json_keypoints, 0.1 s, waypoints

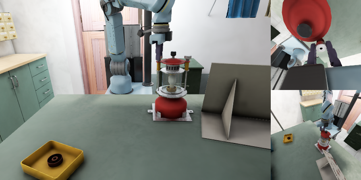R 468 232 258, 1 0 -100, 95 -32 1, 25. Base. Camera 1184 180 405, -92 -7 -39, -6 100 -3
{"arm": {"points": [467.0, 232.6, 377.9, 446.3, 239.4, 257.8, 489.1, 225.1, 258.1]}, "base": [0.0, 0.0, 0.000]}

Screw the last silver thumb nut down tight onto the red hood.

{"arm": {"points": [470.5, 238.4, 378.9, 461.5, 253.4, 258.7, 482.4, 223.3, 259.0]}, "base": [0.0, -0.3, 0.000]}
